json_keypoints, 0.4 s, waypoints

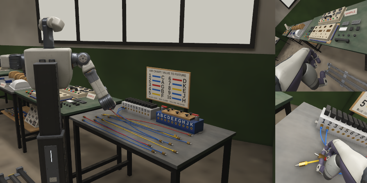R 388 -410 57, 17 20 -96, 45 -89 -11, 0, tips 17 39 104, 18 62 107, 7 45 62, -10 42 56, -22 42 51. L 502 254 317, 0 0 -100, -100 0 0, 15, tips 17 -25 106, 17 -68 107, 6 -44 74, -10 -40 66, -21 -39 60. Base. Camera -1789 -329 728, 96 -15 -22, -15 -99 0
{"right": {"points": [367.2, -434.2, 172.2, 383.5, -401.1, 57.6, 392.4, -418.8, 55.5], "thumb": [17.3, 38.9, 104.5], "index": [18.2, 62.4, 107.2], "middle": [6.7, 45.2, 62.3], "ring": [-9.9, 42.2, 56.2], "little": [-21.9, 41.9, 50.8]}, "left": {"points": [501.7, 253.7, 437.1, 484.0, 253.6, 317.1, 519.4, 253.6, 317.1], "thumb": [17.0, -25.4, 106.3], "index": [17.2, -68.3, 107.4], "middle": [6.5, -43.5, 74.4], "ring": [-10.0, -39.8, 66.2], "little": [-20.9, -38.7, 59.5]}, "base": [0.0, 0.0, 0.000]}

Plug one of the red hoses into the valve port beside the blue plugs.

{"right": {"points": [367.3, -474.3, 167.0, 397.4, -434.2, 57.5, 398.3, -453.5, 52.5], "thumb": [21.5, 61.0, 88.1], "index": [23.4, 37.5, 90.7], "middle": [6.7, 45.2, 62.2], "ring": [-10.4, 41.7, 56.8], "little": [-21.6, 41.9, 50.7]}, "left": {"points": [501.7, 253.6, 436.9, 483.7, 253.5, 316.9, 519.8, 253.5, 316.9], "thumb": [16.4, -24.6, 106.3], "index": [17.0, -68.7, 107.0], "middle": [6.5, -43.5, 74.6], "ring": [-10.0, -39.7, 66.2], "little": [-20.6, -38.8, 59.6]}, "base": [0.1, 0.0, 0.000]}
